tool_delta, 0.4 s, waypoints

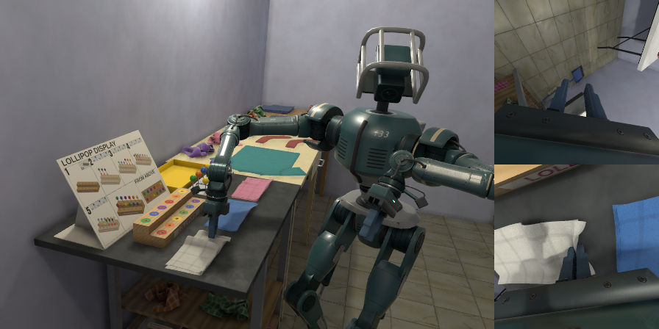R -73 645 1142, -4 99 -14, 30 14 94, 3. L 341 478 889, -42 82 -39, -59 -57 -56, 28. Base. Camera 659, 2 33 94, 100 -7 0

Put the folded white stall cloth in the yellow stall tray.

R499500502501500500509 L500500500500500500500 B500500500
